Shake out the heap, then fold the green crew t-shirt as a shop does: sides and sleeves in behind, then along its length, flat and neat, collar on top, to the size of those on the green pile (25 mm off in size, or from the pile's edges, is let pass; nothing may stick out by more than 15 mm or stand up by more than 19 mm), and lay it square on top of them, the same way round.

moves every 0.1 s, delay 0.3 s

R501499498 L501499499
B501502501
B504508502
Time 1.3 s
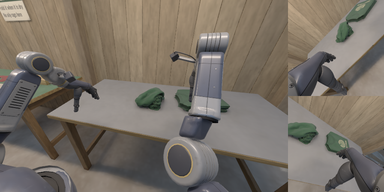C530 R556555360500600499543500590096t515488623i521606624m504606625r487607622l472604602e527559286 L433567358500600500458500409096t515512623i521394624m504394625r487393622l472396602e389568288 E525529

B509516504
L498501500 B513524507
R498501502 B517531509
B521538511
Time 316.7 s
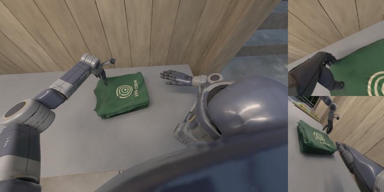C559 R546638358461590520420456541030t556604574i527644597m505653602r482644597l460623585e549628280 L434640372506599486539485409070t515496624i521411625m504411625r487410622l472408608e412578281 E472558

L509503492
L506505494
L503505496
L502503498
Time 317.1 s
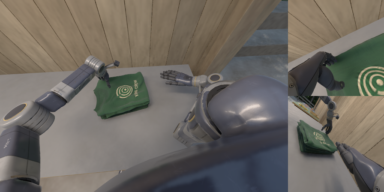C559 R546638358461590520420456541030t556604574i527644597m505653602r482644597l460623585e549628280 L440641368507599486539484409070t515496624i521411625m504411625r487410622l472408608e411579280 E472558

hold
hold
hold
hold
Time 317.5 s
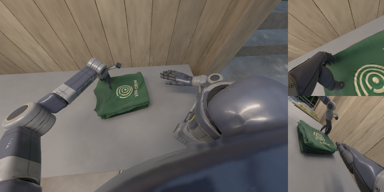C559 R546638358461590520420456541030t556604574i527644597m505653602r482644597l460623585e549628280 L442643367507599486538484409070t515496624i521411625m504411625r487410622l472408608e412581280 E472558

L499499499
hold
hold
L500499499
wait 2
L499501499
L499503499
L500505498
L500506498
L500506498500500501500
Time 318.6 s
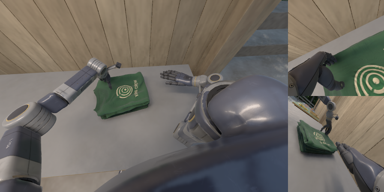C559 R546638358461590520420456541030t556604574i527644597m505653602r482644597l460623585e549628280 L441643367507599486538484409070t515496624i521411625m504411625r487410622l472408608e412581280 E472558

L500505499
hold
hold
hold
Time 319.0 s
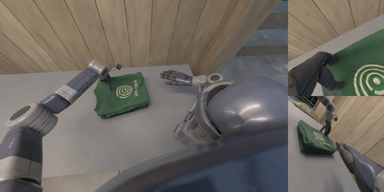C559 R546638358461590520420456541030t556604574i527644597m505653602r482644597l460623585e549628280 L441646367506599486538484409070t515496624i521411625m504411625r487410622l472408608e413582280 E472558

L499500498
L499502498
L500503498
L500503499
L500503499
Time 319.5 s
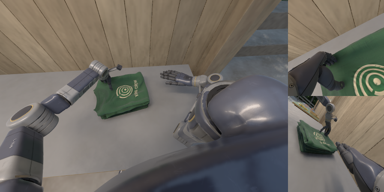C559 R546638358461590520420456541030t556604574i527644597m505653602r482644597l460623585e549628280 L441647367506599486539485409070t515496624i521411625m504411625r487410622l472408608e413582280 E472558

L500503498
hold
L499503498
L500503497
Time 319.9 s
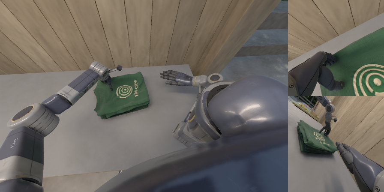C559 R546638358461590520420456541030t556604574i527644597m505653602r482644597l460623585e549628281 L441648368506599486539485409070t515496624i521411625m504411625r487410622l472408608e413583280 E472558

L500503495
L500504494i500499500
L500504494m501499501
L500504493
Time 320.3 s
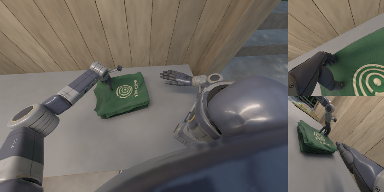C559 R546639358461590520420456541030t556604574i527644597m505653602r482644597l460623585e549628281 L441648368505599487539486409070t515496624i521411625m504411625r487410622l472408608e413583280 E472558

L500504492i500502501
L500504492m500502500
L500504493i500504501
L501504492i499505500m499503500
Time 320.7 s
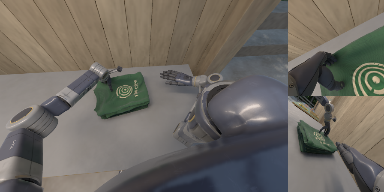C559 R546639358461590520420456541030t556604574i527644597m505653602r482644597l460623585e549628281 L442648366505599487538486409073t515496624i521408625m505408626r487410622l472408608e412583279 E472558

L501504492i499506500m499503500
L500504493i499506500
Li500506500m500503500
hold
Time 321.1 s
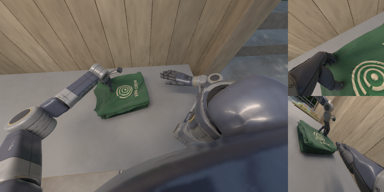C559 R546639358461590520420456541030t556604574i527644597m505653602r482644597l460623585e549628280 L442648365505599487538486409072t515496624i521408625m504409625r487410622l472408608e411584278 E472558

Li500505501
hold
hold
hold
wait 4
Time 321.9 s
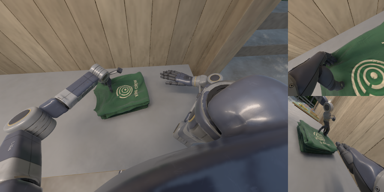C559 R546638358461590520420456541030t556604574i527644597m505653602r482644597l460623585e549628281 L442648364505599487538486409070t515496624i521411625m504411625r488410622l472408608e411584277 E472558

Lm500501500
hold
hold
Li501504500
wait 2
Lt500498500m500502500l500501500
L500500496t500489500i500510500m500509500r500508500l500509501
L500496496t500487500i500512500m500512500r500511500l500512500
L500490498498500499500t500488500i499512500m500512500r500511500
L499485500t500499500i499500500m500503500r500508500l500504499
L498488501t501487498i500507499m500503499r500507500l500505500
L496492502499499500500t502472493i500515497m500507498r500506499l500505500
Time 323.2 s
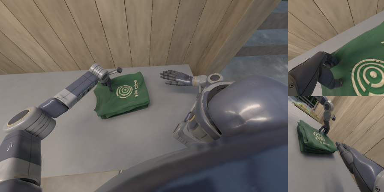C559 R546638358461590520420456541030t556604574i527644597m505653602r482644597l460623585e549628280 L442647363506599486538485409049t515485624i521421626m504421625r488419622l472420609e410584277 E472558

L493495505500498500500t499497500i500505500m500505500
L489497509501497500500t499499500i500503500r500505500l500505500
L486497511501497500500t499512503i500495501r500500501l500500501
L484497513500497500500r500499500l500499500
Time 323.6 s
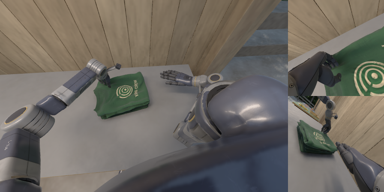C559 R546638358461590520420456541030t556604574i527644597m505653602r482644597l460623585e549628280 L441642365506599484539483410020t516465621i521433624m504428624r488428622l472426609e410582278 E472558

L482498514500497500500
L481499514501497500500
L481499513501497500500
L482499511501497501500e509492508
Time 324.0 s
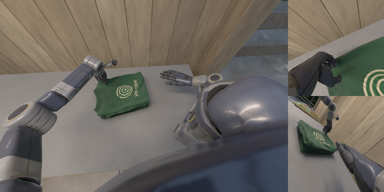C559 R546638358461590520420456541030t556604574i527644597m505653602r482644597l460623585e549628280 L435642370507599485544483411032t515476624i521429625m504429625r488429622l472427609e412580280 E472558

L484500510
L484502508
L486504506
L488505505
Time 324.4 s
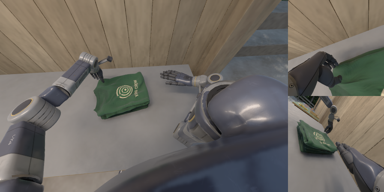C559 R546639357461590520420456541030t556604574i527644597m505653602r482644597l460623585e549628280 L427642377507599486547484413033t515477624i521429625m504429625r488428621l472426609e416578283 E472558

L491504504
L493502502
L496501500
hold
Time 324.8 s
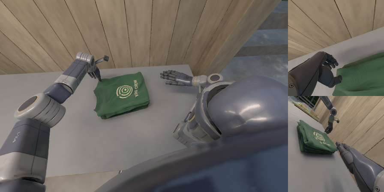C559 R546639357461590520420456541030t556604574i527644597m504653602r482644597l460623585e549628280 L421644380507599486547484413033t515477624i521429625m504429625r488428621l472426609e420577286 E472558

hold
hold
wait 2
L501499497
hold
